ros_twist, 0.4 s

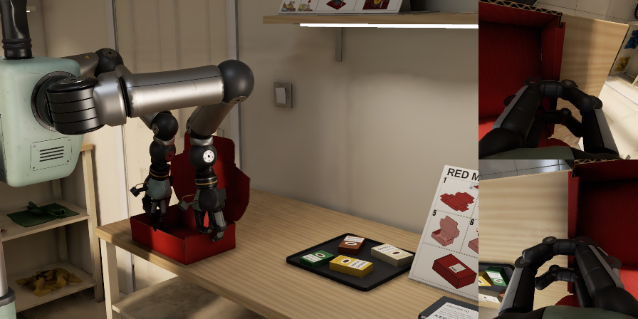R 471 -164 55, 1 -14 -99, -3 99 -14, 15, tips 0 2 135, 23 -24 95, 0 34 145, -23 -24 95. L 464 129 54, 0 33 -94, -1 94 33, 10, tips 0 0 136, 23 21 86, 0 -28 149, -23 26 88. Base. Camera -553 -1476 685, 63 74 -24, 75 -66 -3

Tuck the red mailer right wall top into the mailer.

right_twist: {linear: {x: 0.000, y: 0.000, z: -0.001}, angular: {x: 0.00, y: 0.00, z: 0.00}}
right_gripper: {position: 0.002}
right_thumb: {thumb_x: 0.000, thumb_y: 0.000, thumb_z: 0.000}
right_index: {index_x: 0.000, index_y: 0.004, index_z: 0.008}
right_middle: {middle_x: 0.000, middle_y: 0.000, middle_z: 0.000}
right_ring: {ring_x: 0.000, ring_y: 0.004, ring_z: 0.008}
left_twist: {linear: {x: 0.001, y: -0.002, z: 0.000}, angular: {x: 0.00, y: 0.00, z: 0.00}}
left_gripper: {position: 0.000}
left_thumb: {thumb_x: 0.000, thumb_y: 0.000, thumb_z: 0.000}
left_index: {index_x: 0.000, index_y: 0.000, index_z: 0.000}
left_middle: {middle_x: 0.000, middle_y: 0.000, middle_z: 0.000}
left_ring: {ring_x: 0.000, ring_y: 0.000, ring_z: 0.000}
cmd_vel: {linear: {x: 0.000, y: 0.000}, angular: {z: 0.000}}
